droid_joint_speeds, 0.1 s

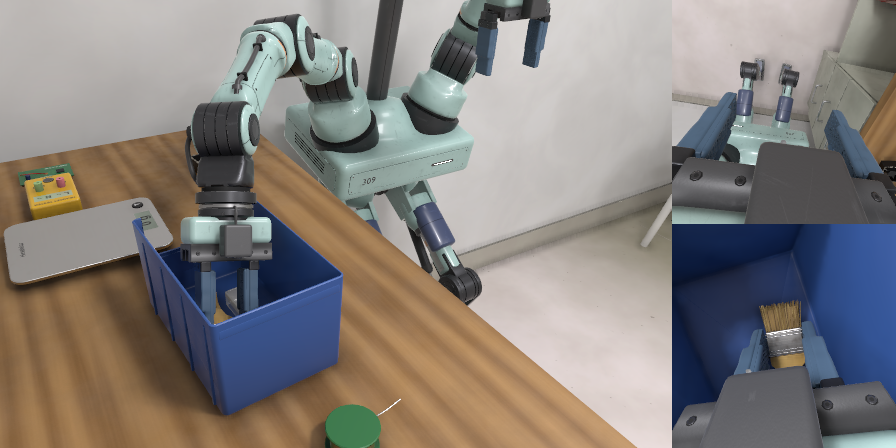R joints 36 40 1 41 -5 48 -38, 478 -615 35, 46 -24 -86, -8 -97 23, 37. L joints -49 22 -1 75 -21 91 46, 294 -42 221, 0 0 -100, 0 -100 0, 94. Torso joints 206. Camera 994 -766 476, -75 43 -51, 49 87 1

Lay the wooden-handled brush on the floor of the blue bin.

[0.00, -0.01, 0.00, 0.01, 0.00, 0.00, 0.00, 0.66, 0.00, 0.00, 0.00, 0.00, 0.00, 0.00, 0.00, 0.00, 0.000]
